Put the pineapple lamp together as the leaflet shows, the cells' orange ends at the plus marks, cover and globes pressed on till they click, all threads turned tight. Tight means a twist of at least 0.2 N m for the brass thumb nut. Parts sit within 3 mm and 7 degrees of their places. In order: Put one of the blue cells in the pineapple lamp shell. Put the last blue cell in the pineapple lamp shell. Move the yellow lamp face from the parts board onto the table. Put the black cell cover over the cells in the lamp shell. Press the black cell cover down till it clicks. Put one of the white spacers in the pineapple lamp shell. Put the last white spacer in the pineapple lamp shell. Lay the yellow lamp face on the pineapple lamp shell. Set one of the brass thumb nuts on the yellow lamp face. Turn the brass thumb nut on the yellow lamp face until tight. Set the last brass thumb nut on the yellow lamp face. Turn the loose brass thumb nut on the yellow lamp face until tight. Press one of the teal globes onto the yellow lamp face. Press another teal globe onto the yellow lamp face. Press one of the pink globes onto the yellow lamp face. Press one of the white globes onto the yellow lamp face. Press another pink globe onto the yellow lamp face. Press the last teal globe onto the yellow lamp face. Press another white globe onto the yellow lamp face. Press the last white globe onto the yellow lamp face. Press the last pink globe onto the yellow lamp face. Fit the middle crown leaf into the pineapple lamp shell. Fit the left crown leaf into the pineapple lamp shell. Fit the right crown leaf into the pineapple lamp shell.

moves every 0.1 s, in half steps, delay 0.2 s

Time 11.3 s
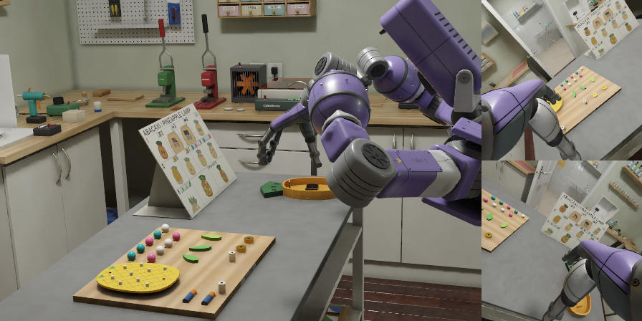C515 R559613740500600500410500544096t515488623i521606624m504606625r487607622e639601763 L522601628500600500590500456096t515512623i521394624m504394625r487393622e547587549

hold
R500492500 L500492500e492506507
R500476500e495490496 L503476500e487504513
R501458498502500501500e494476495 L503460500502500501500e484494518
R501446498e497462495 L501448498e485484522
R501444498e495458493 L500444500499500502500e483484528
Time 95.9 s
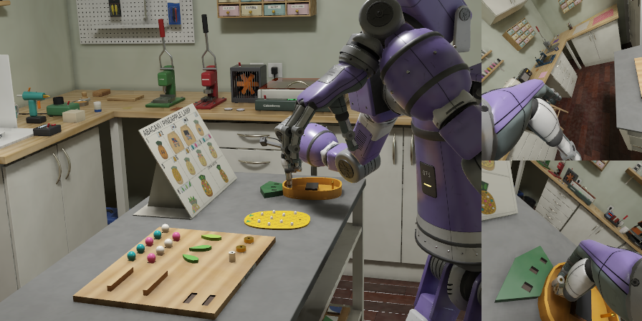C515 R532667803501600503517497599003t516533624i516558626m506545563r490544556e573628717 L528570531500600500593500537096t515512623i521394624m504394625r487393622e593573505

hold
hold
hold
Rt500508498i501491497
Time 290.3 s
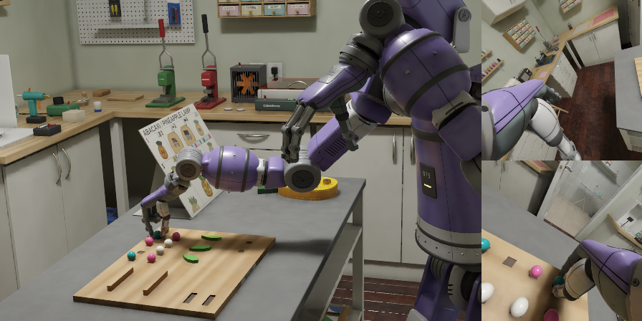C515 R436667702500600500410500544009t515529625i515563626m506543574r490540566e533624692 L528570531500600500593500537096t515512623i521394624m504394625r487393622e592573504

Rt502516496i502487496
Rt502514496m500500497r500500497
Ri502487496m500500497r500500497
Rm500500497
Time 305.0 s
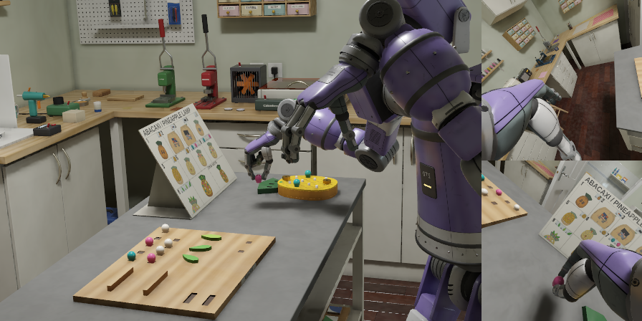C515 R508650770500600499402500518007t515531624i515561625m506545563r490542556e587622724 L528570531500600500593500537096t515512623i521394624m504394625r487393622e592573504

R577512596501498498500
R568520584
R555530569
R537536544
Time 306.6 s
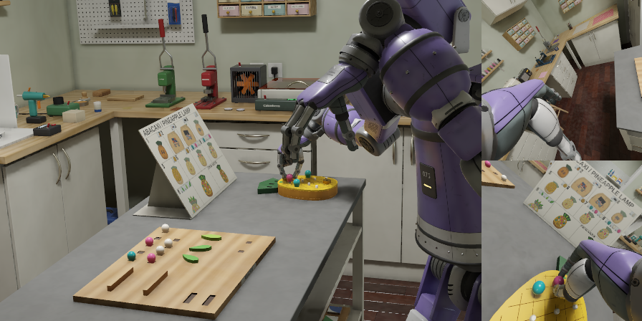C515 R531659799497600501401497517007t515531624i515561625m506545563r490542556e589613732 L528570531500600500593500537096t515512623i521394624m504394625r487393622e592573504

R500510500
hold
hold
R500500500
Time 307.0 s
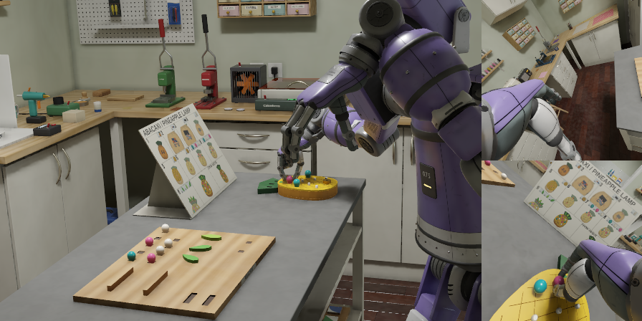C515 R531661799497600501401497517007t515531624i515561625m506545563r490542556e588613731 L528570531500600500593500537096t515512623i521394624m504394625r487393622e592573504

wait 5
R500502500t503522492i504478491m500500501
Rt505534485i507468484
Rt505535484i507466482
R500504500t504536483i507465481m500500499r500501500
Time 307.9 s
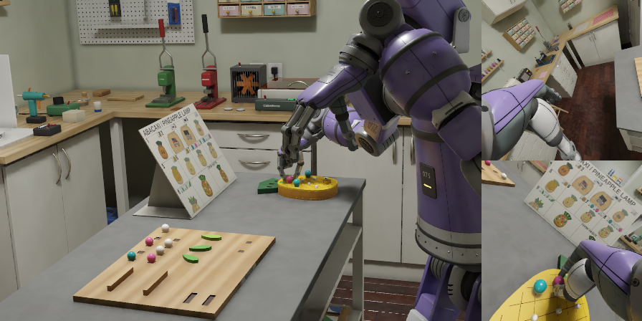C515 R531661799497600501401497517007t515531624i515561625m506545563r490542556e588613731 L528570531500600500593500537096t515512623i521394624m504394625r487393622e592573504

R500508500
R500514500
R500520500
R500522500
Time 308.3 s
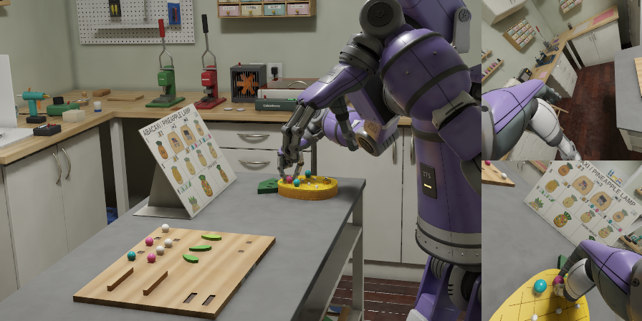C515 R531661799497600501401497517006t515532624i516561625m506545563r490543556e588613731 L528570531500600500593500537096t515512623i521394624m504394625r487393622e592573504

R500524500
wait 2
R500514500t502519494i503481493
R500508500t500501500i500500501
R500502500t500499500i500501500
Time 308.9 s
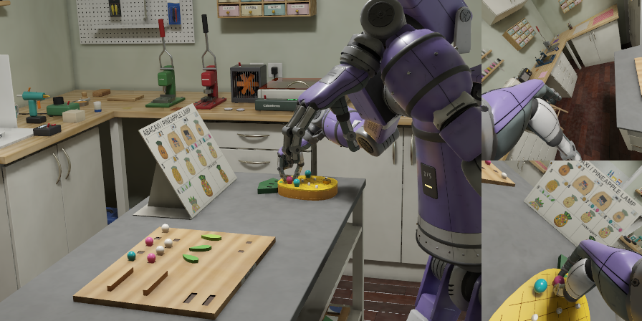C515 R531662799497600502401496517006t515532624i516561625m506545563r490543556e588613731 L528570531500600500593500537096t515512623i521394624m504394625r487393622e592573504

R500498500t500499500i500501500
R500496500t500499499i500502499
R500490500t500498500i500502500
R500476500t500493500i499507500m500499504r500498504
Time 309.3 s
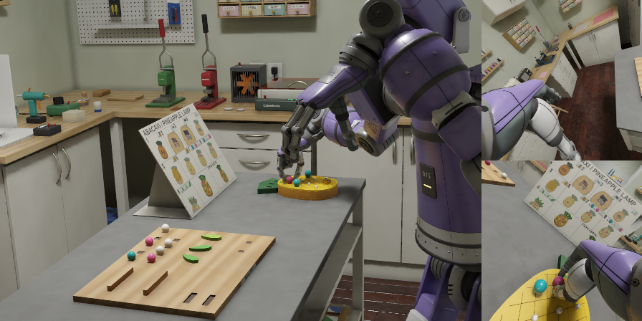C515 R531661799497600501401497517010t515529624i516563626m506545563r490543556e588613731 L528570531500600500593500537096t515512623i521394624m504394625r487393622e592573504

R495462496500502500500t500494500r500499505
R478456480500504500500m500499508r500499505
R457460458498508499500t500499500m500500505r500499505
R433470437498512499500m500501504r500499504
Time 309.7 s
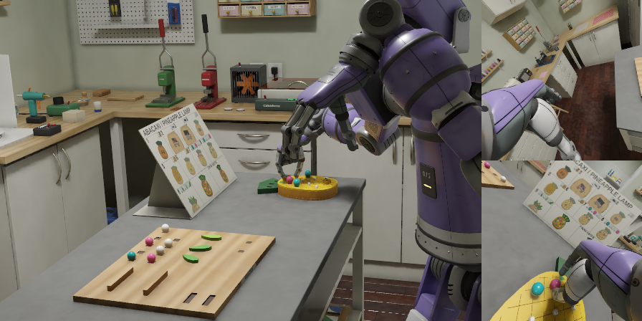C515 R531658799497600501402497517016t515525624i515568625m506544565r490542558e589613732 L528570531500600500593500537096t515512623i521394624m504394625r487393622e592573504

R415482423498514499500m500500502r500499503
R409492415500514500500t500501500m500500503
R404496412500516500500
R407500411499516502500r500500501
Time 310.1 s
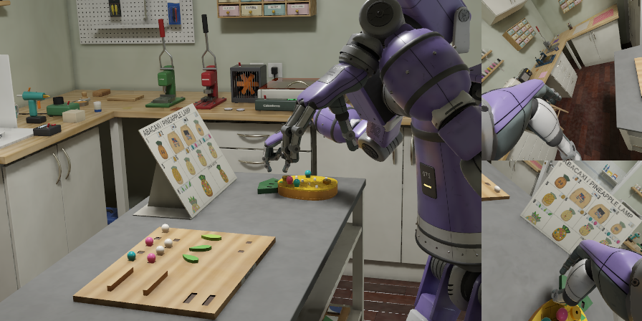C515 R519651787498600501403498525020t515522624i515571625m507544571r490541565e589617728 L528570531500600500593500537096t515512623i521394624m504394625r487393622e592573504

R405500410499516502500
R404500409497516500500
R403500410498516499500e436518478
R403500410500516500500
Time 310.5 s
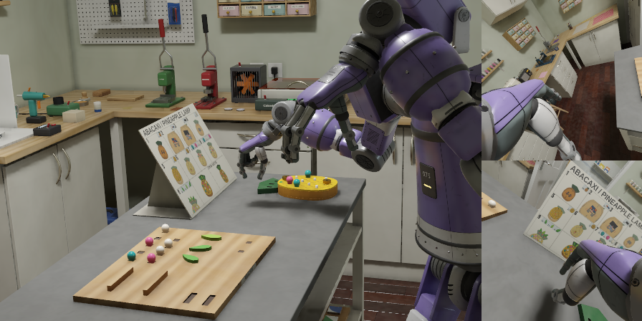C515 R499650769499600501407498536019t515523624i515571625m507544574r490540566e583623724 L528570531500600499593500537096t515512623i521394624m504394625r487393622e592573504

R404500409500516500500
R404498409499516502500
R404500409498516499500
R404500412500516500500
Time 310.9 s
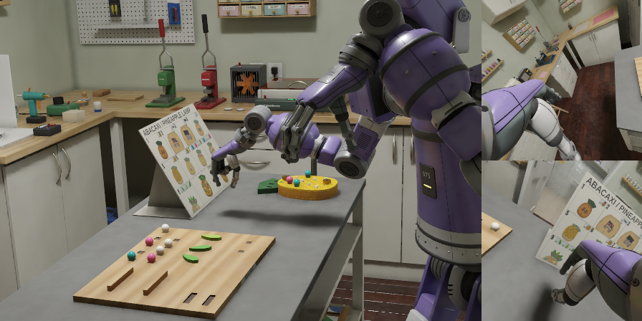C515 R479650751499600501411499546019t515523624i515571625m507544574r490540566e569626719 L528570531500600499593500537096t515512623i521394624m504394625r487393622e592573504

R404502412500516500500
R410506414499516502500
R416512419499514502500
R426524429500512500500
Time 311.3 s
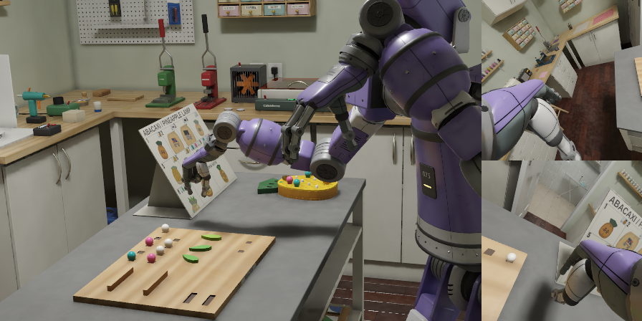C515 R459650733500600501417500556019t515523624i515571625m507544574r490540566e551625712 L528570531500600499593500537096t515512623i521394624m504394625r487393622e592573504

R437534440500510500500
R458542459
R479542478499502502500
R494526495
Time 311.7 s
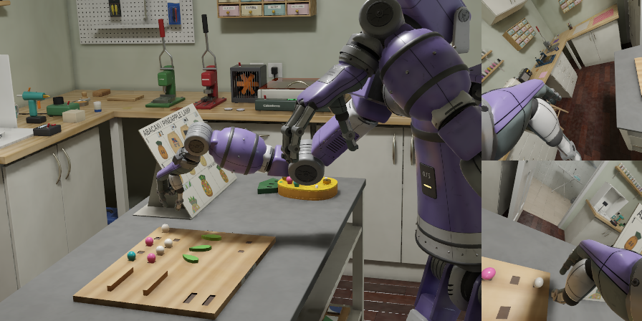C515 R443655718501600500423500564019t515523624i515571625m507544574r490540566e536623700 L528570531500600499593500537096t515512623i521394624m504394625r487393622e592573504

R500512500
hold
hold
R500514497500502500500
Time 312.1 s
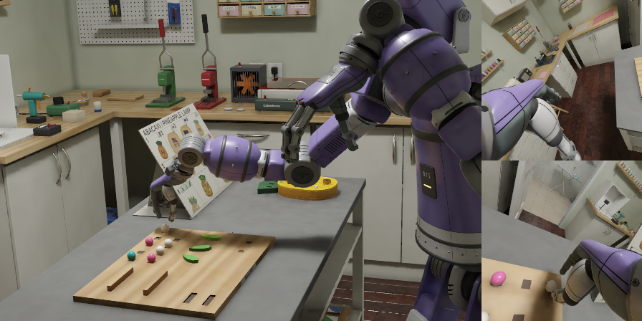C515 R440660715500600500424500565019t515523624i515571625m507544574r490540566e534623697 L528570531500600500593500537096t515512623i521394624m504394625r487393622e592573504

R497526495
R497534495
R498528499
R502520501
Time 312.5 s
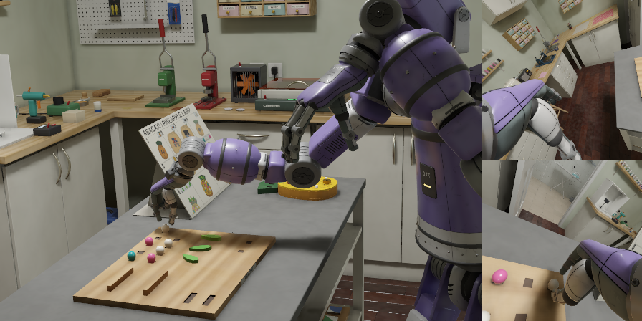C515 R440662715500600500424500565019t515523624i515571625m507544574r490540566e534623696 L528570531500600500593500537096t515512623i521394624m504394625r487393622e592573504

hold
R500502500
hold
Rt500502500i500497500
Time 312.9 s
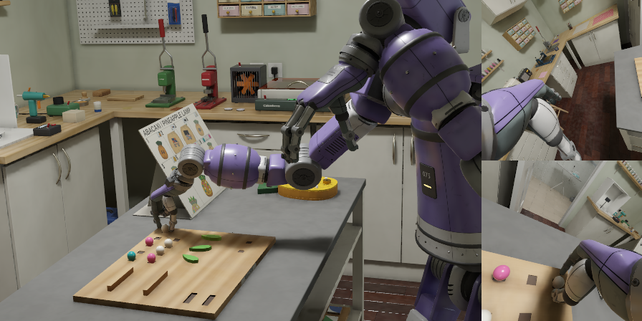C515 R440667714500600500424500565019t515523624i515571625m507544574r490540566e534624695 L528570531500600500593500537096t515512623i521394624m504394625r487393622e592573504

Rt500504500i500494500
hold
Rt500503501i500494500
Rt500503500i501494500
Rt500504500i501494500
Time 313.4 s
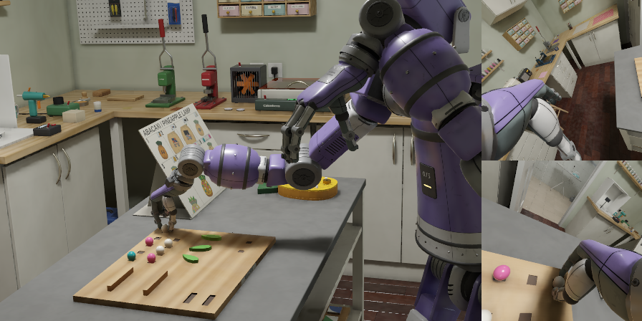C515 R440667714500600500424500565014t515526624i515567626m507544574r490540566e534624695 L528570531500600500593500537096t515512623i521394624m504394625r487393622e592573504

Rt500502500
Rt500505499i500494498r500500499
Rt501510497i501490496m500500497r500500497
Rt501515496i502486495
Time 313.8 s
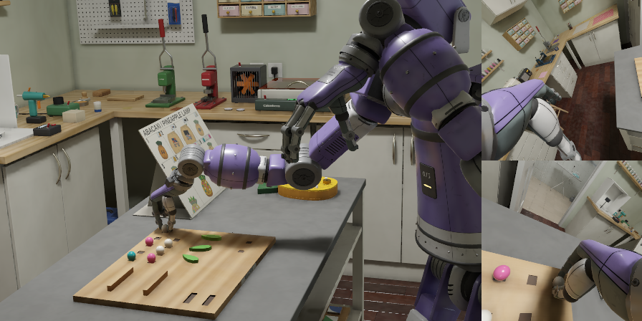C515 R440667714500600500424500565009t515528625i516562626m507544574r490540566e534624695 L528570531500600500593500537096t515512623i521394624m504394625r487393622e592573504

Rt501514496i502487496m500500497r500500497
Rt501514496i502487496m500500497r500500497
Rm500500497
Rm500500497r500500497
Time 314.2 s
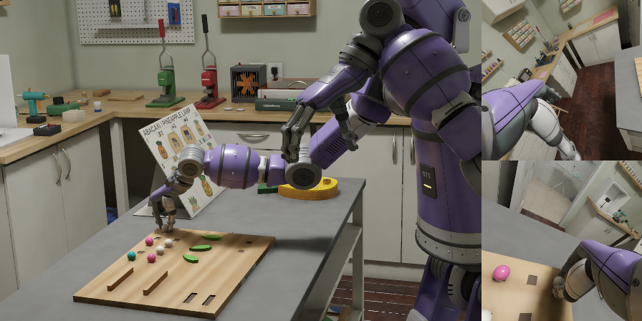C515 R440667714500600500424500565008t515529624i516560625m507544571r490540563e534624695 L528570531500600500593500537096t515512623i521394624m504394625r487393622e592573504

hold
R500496500i502486495m500500497r500501497
R500480500
R503458502m500500497r500501498
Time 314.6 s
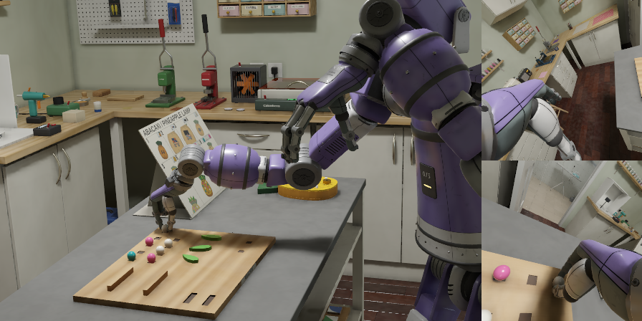C515 R440667714500600500424500565008t515530624i515560626m507544567r490541559e534624695 L528570531500600500593500537096t515512623i521394624m504394625r487393622e592573504

R514436514
R531428532m500501498r500501499
R553440555
R573460575
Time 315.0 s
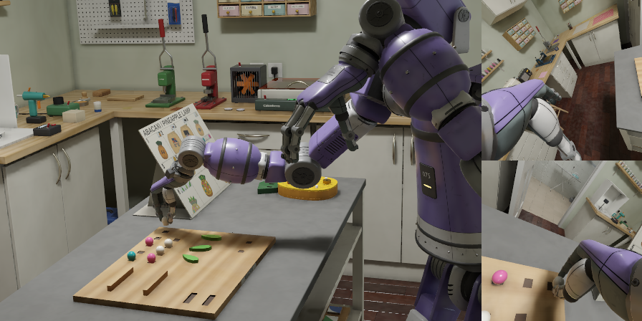C515 R441660715500600500424500566008t515530624i515560625m507544564r490542557e535623697 L528570531500600500593500537096t515512623i521394624m504394625r487393622e592573504

R586478588
R591490592
R592498593
R593498596
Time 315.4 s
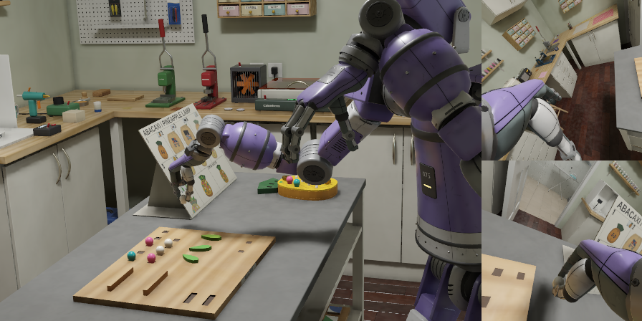C515 R452650727499600500424500565008t515530624i515560625m507545563r490543556e545625708 L528570531500600500593500537096t515512623i521394624m504394625r487393622e592573504

R594500597
R594502594501498498500
R594502594
R594500594
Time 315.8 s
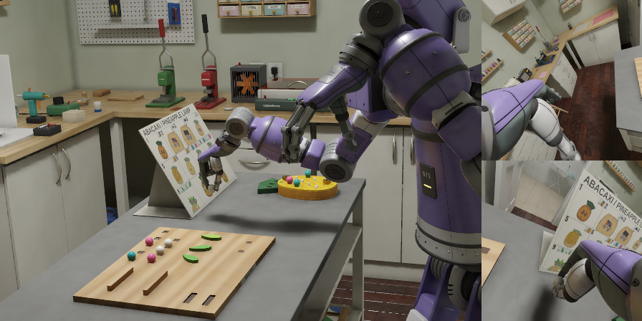C515 R474650748499600500424500565008t515530624i515560625m507545563r490543556e562626716 L528570531500600500593500537096t515512623i521394624m504394625r487393622e592573504

R594500594
R593500596
R591502595
R592502593
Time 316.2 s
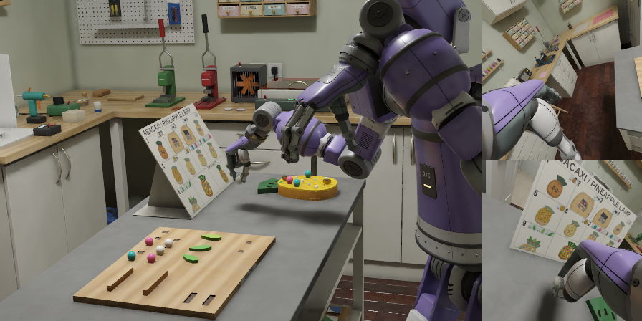C515 R494650768500600500424500565008t515530624i515560625m507545563r490543556e576625721 L528570531500600500593500537096t515512623i521394624m504394625r487393622e592573504

R594502594
R594500594
R589502591
R584508587
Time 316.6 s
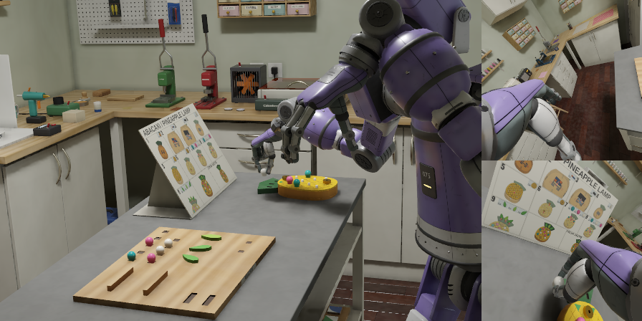C515 R513650787500600500424500565008t515530624i515560625m507545563r490543556e585622725 L528570531500600500593500537096t515512623i521394624m504394625r487393622e592573504

R579516580
R570526570498500499500
R547532547
R526534525501500498500
